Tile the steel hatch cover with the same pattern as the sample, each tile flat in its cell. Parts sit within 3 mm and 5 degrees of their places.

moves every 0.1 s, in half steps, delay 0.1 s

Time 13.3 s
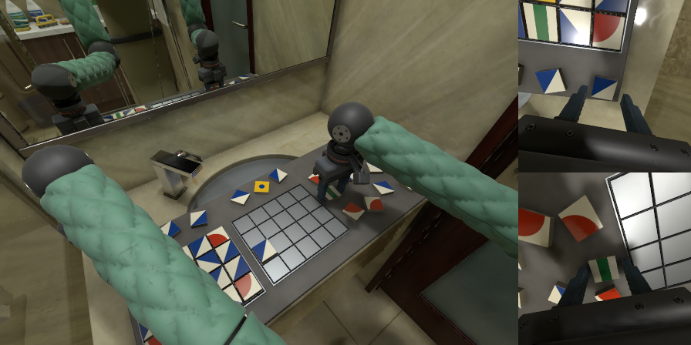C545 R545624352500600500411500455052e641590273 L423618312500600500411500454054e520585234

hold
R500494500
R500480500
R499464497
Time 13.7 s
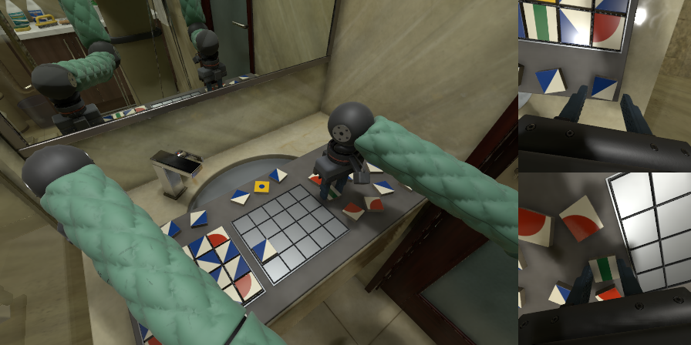C545 R545624352500600500411500455039e641590274 L423618312500600500411500454054e520585234

R483462494
R464468488500496500500
R436476482500494500500
R415486476500492500500
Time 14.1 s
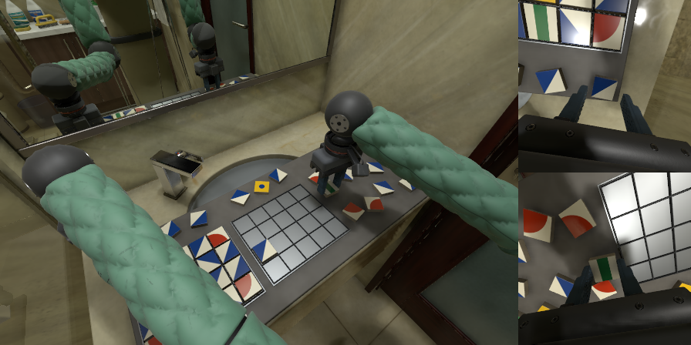C545 R539617350500600500411500454039e634590276 L423618312500600500411500454054e520585234

R403492474500490500500 L501498498
R399494472501490503500
R407500473501492503500
R421504476500492500500
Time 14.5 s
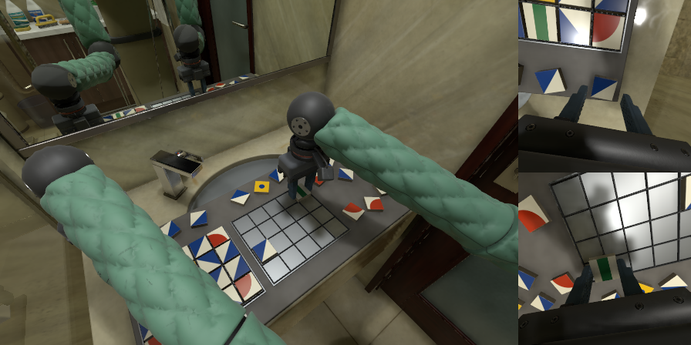C545 R520616345500600500414500448039e623589278 L423618312500600500411500454054e520585234

R442502484500494500500
R466502489
R485500494499498502500
hold
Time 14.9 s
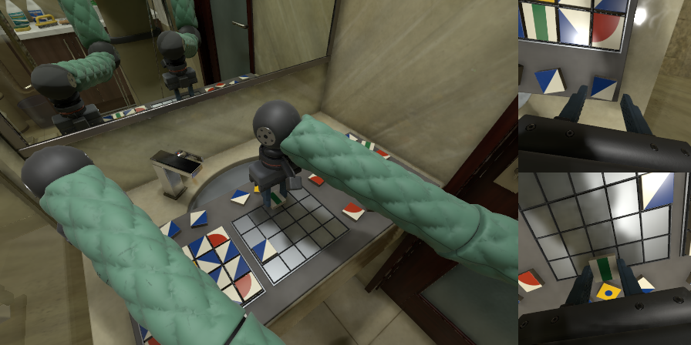C545 R506617341501600500417501445039e612588279 L423618312500600500411500454054e520585234

hold
hold
hold
hold
R502498501
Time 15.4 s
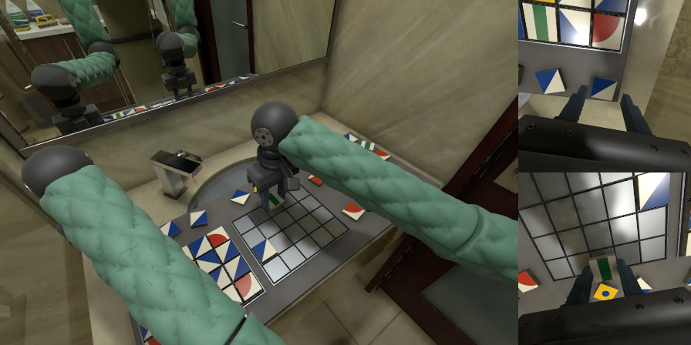C545 R506617341500600500417500444039e612588279 L423618312500600500411500454054e520585234

hold
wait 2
R504514500
R507532498
R507528498
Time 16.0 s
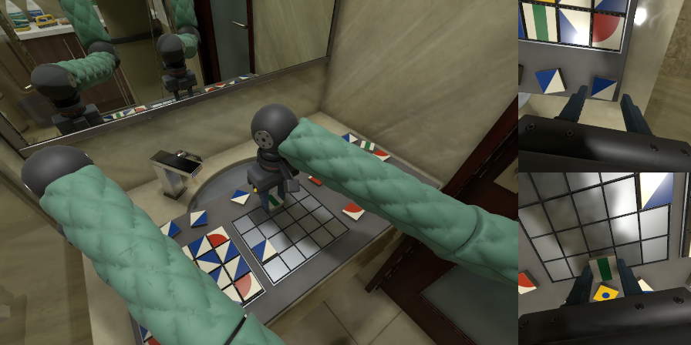C545 R506620341500600500417500444039e613588279 L423618312500600500411500454054e520585234

R503514499
hold
R502500501502500501515
hold
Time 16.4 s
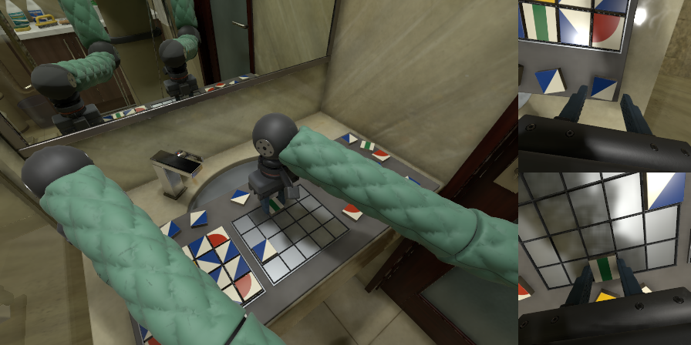C545 R506623341500600500417500444039e614588278 L423618312500600500411500454054e520585234

hold
hold
R503494499
R503478499
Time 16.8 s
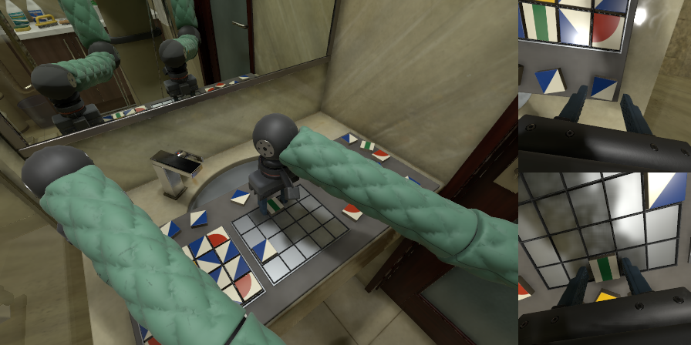C545 R506623341500600501417500444054e614588278 L423618312500600500411500454054e520585234

R503462499
R503454499
R503458499
R502468501
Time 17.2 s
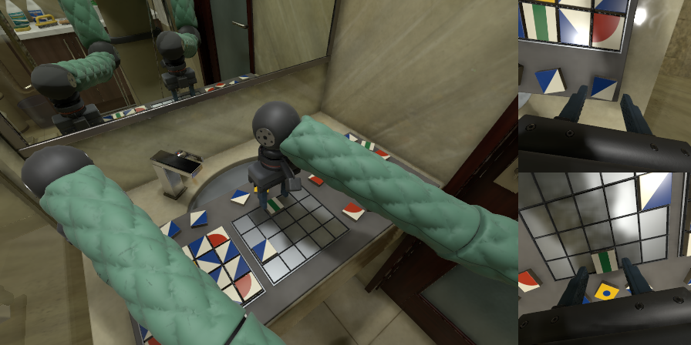C545 R506615341500600501417500444054e613588279 L423618312500600500411500454054e520585234

R503482499
hold
hold
hold
R522496498
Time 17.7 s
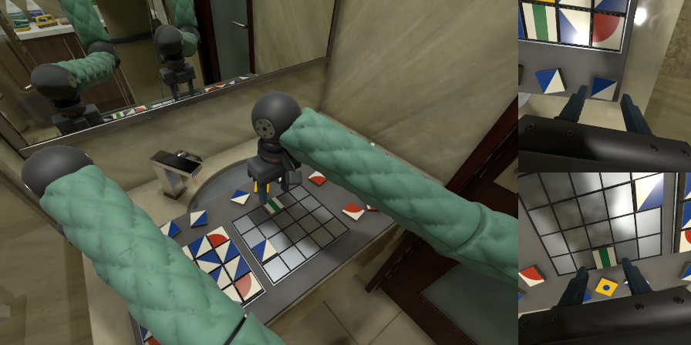C545 R506613341500600501417500444054e612588279 L423618312500600500411500454054e520585234

R542494497500496500500
R567496493500494500500
R586500492500492500500
R600506489498490499500
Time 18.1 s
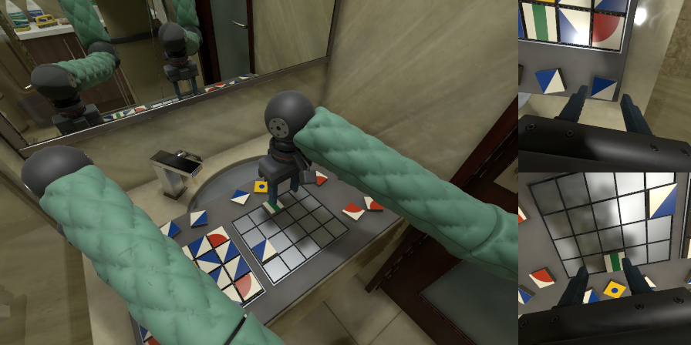C545 R514612341500600501418500442054e619589278 L423618312500600500411500454054e520585234

R605506489498490499500
R603508488500490500500
R602510490500490500500
R593514491500490500500
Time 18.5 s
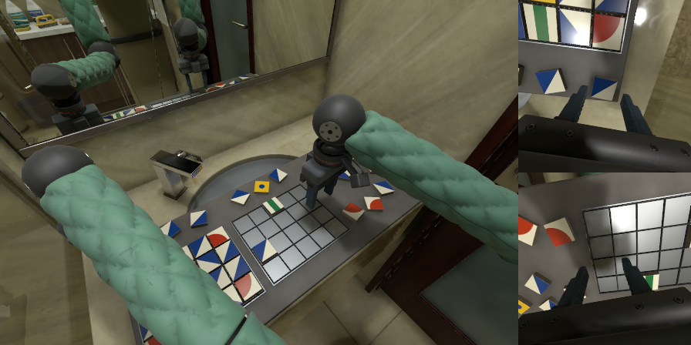C545 R539614338500600500424500435054e646590273 L423618312500600500411500454054e520585234

R580514492500492500500
R560512493500494500500
R538508495
R519502496
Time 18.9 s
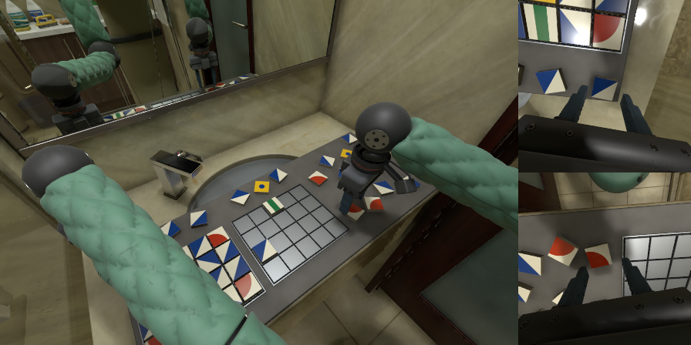C545 R553617337500600500427500432054e658588271 L424618312500600500411500454054e520585234

hold
hold
hold
hold
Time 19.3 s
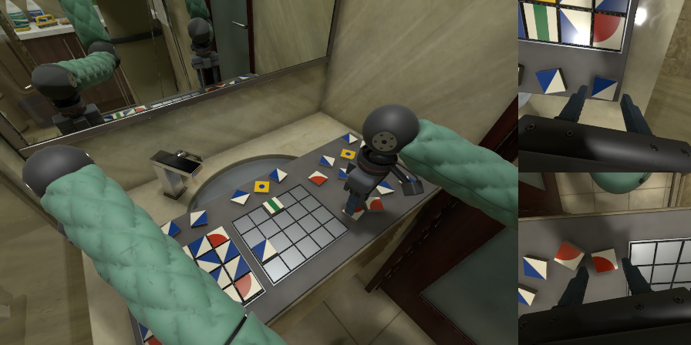C545 R556618337500600500427500431054e660588270 L423618312500600500411500454054e520585234

hold
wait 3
R499518497500498500500
R499536497
R501532498500498500500
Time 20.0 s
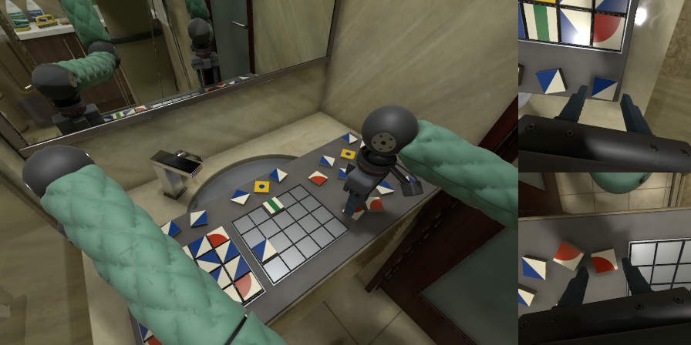C545 R555621337500600500428500431054e660588270 L424618312500600500411500454054e520585234

R501516498
hold
R501500498500500500481
R501498498
